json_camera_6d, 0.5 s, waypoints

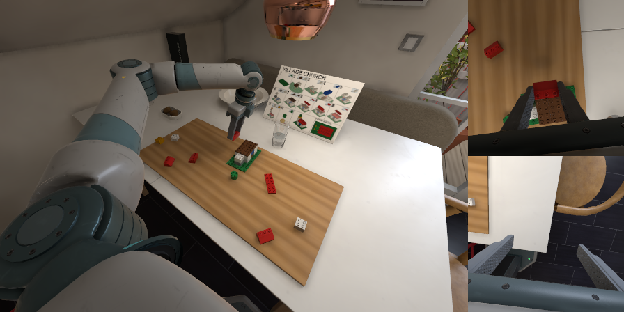R 471 171 177, 0 73 69, 78 43 -45, 128. L 1 -98 767, -20 61 76, 56 -57 60, 47. Base. Head 38 43. Camera 578, 0 -73 -69
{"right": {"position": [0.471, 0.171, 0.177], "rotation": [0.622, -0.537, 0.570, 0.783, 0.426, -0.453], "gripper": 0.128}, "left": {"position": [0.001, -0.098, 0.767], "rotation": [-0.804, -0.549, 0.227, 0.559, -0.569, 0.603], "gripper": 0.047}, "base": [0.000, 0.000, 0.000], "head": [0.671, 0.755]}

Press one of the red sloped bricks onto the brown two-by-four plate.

{"right": {"position": [0.471, 0.171, 0.177], "rotation": [0.622, -0.538, 0.569, 0.783, 0.426, -0.453], "gripper": 0.128}, "left": {"position": [0.035, -0.056, 0.759], "rotation": [-0.821, -0.527, 0.218, 0.534, -0.579, 0.616], "gripper": 0.037}, "base": [-0.001, 0.000, 0.000], "head": [0.656, 0.755]}
